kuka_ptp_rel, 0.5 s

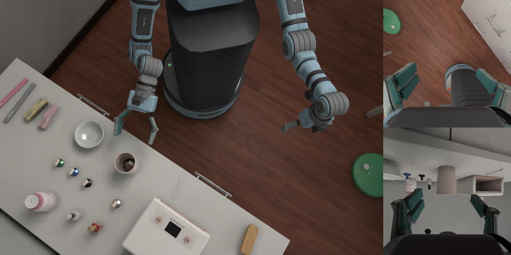R joints 14 17 130 -14 -83 -154, 489 -357 92, 82 -43 -37, 46 89 0, 101. L joints 69 0 46 0 -115 0, 552 212 37, 0 0 -100, 0 -100 0, 120. Torso joints 205. Camera 730 -217 1007, -25 5 -97, 20 98 0

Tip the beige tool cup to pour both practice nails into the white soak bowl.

R: PTP_REL {A1 -0.99, A2 1.39, A3 -17.24, A4 -4.64, A5 22.92, A6 7.79}
R: GRIP(90.0)
L: PTP_REL {A1 0.03, A2 0.00, A3 -0.07, A4 0.00, A5 0.04, A6 0.00}
